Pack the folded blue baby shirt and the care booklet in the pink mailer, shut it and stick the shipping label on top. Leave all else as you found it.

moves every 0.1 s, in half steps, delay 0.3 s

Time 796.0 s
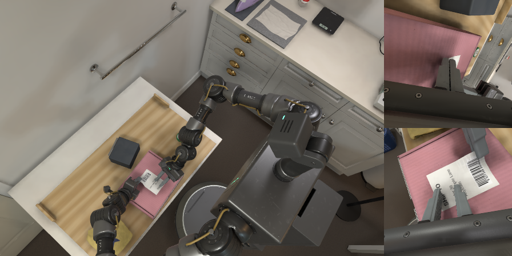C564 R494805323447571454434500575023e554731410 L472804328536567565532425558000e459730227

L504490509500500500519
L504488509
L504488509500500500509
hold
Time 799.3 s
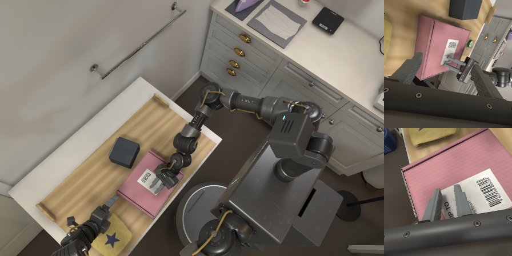C564 R488804315447571454434500576023e549732402 L450775293536567565532426558088e464705203

R463506524
R478516515
R493522508
R499520503
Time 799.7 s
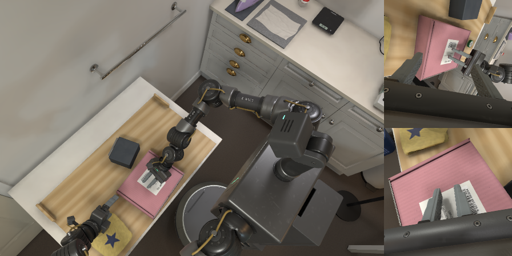C564 R478802321447571454434500576023e547728403 L450775294536567565533426558088e464705203

R501512502
hold
R502490504
R506476508e496476515 L500500500
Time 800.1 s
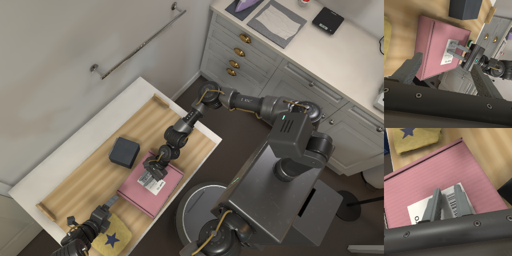C564 R476806323447571454434500576023e548730401 L450775294536567565532426558088e464705203

R517474527
R530486543
R529502542
R519514526
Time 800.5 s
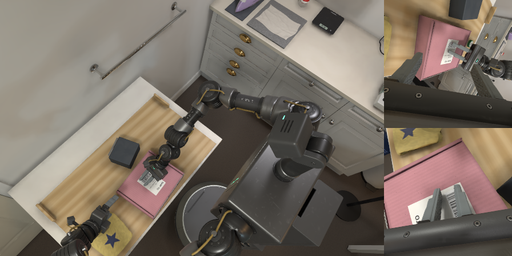C564 R476804324446571454435500576023e547729402 L450775294536567565532426558088e464705203

R510522511
R502522504
L499500498
R500504500
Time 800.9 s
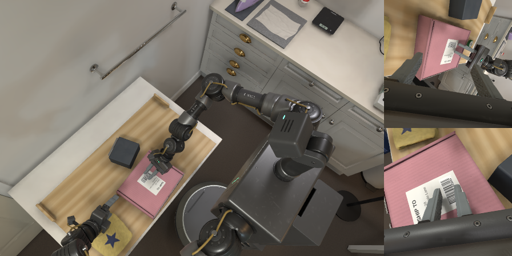C564 R481804331446571454435500576023e551727410 L450775294536567565533426558088e464705203

hold
hold
hold
hold
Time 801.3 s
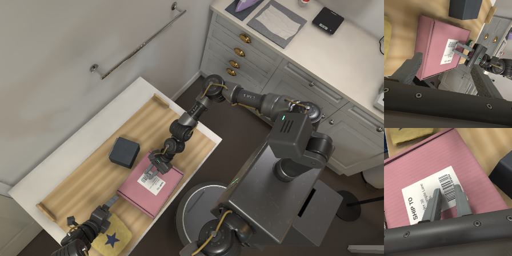C564 R481806332446571454435500576023e552729409 L450775293536567565532426558088e464705203

hold
R501482502
R504462505
R517442525
R533438551
R546438573
